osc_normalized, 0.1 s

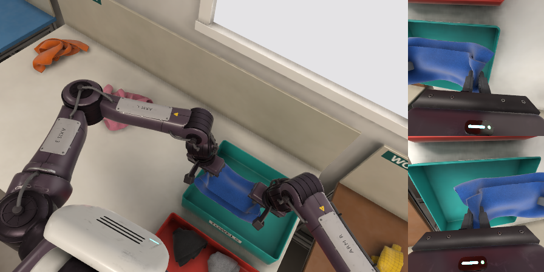R 506 -149 1006, 21 18 -96, -4 98 17, 13. L 506 38 1006, 20 -16 -97, 4 99 -16, 11. Base. Camera 79 -91 1872, 51 21 -83, 53 -84 12

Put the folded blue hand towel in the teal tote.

[0.002, 0.009, 0.000, 0.000, 0.000, 0.000, 0.88, 0.002, 0.009, -0.001, 0.000, 0.000, 0.000, 0.89, 0.000, 0.004, 0.000]
